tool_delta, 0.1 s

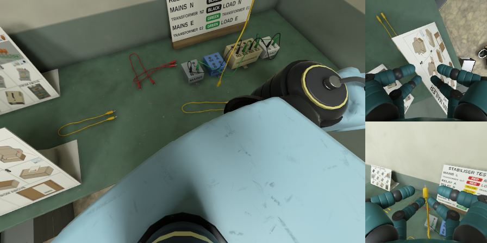R 121 25 397, -71 28 65, 68 0 73, 33, tips 19 -24 109, 19 24 109, -19 9 130, -19 -9 129. L -516 264 42, 1 100 0, -13 0 -99, 32, tips 19 24 109, 19 -24 109, -19 -17 131, -19 17 131. Base. Head -40 68. Camera 591, 0 92 38, 100 0 0

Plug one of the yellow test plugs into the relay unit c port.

R488580462471499508500i500500500m498490495r499510496 L500500500500500500499t500500500i500500500m500500500r500500500 B500500500
